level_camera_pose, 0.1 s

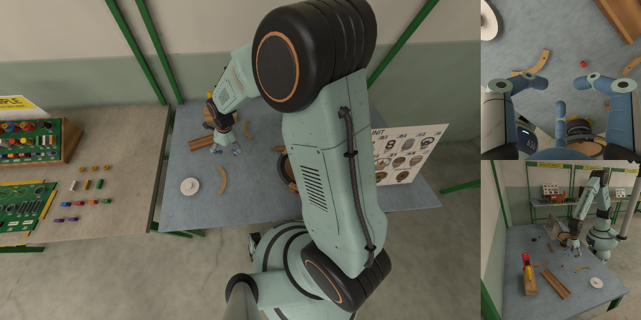R -61 610 391, -1 100 -1, 84 1 55, 43, tips 0 -30 133, 26 15 133, -26 15 133. Base. Camera 751, 0 87 48, 100 0 0
R485653348499600499584501555043t500500500i500500500m500500500 B500500500

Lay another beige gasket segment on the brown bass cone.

R490657358499600499588501547044m500501500
